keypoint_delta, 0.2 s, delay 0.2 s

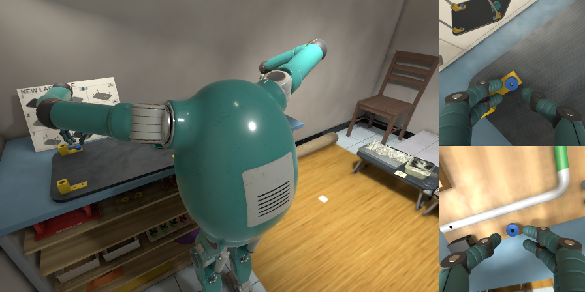R 243 558 1278, -1 100 0, -35 0 94, 30, tips 0 -24 146, 12 24 146, -12 24 146. L -662 552 918, -7 100 -4, 99 7 -15, 27, tips 0 23 145, 12 -21 147, -12 -21 147. Base. Camera 1466, -1 54 84, 100 1 0

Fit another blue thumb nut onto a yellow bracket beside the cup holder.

R500529499496499513505499490t500508500i500494500m500494500 L500500500504501500495500501t500500500i500500500m500500500 B500500500
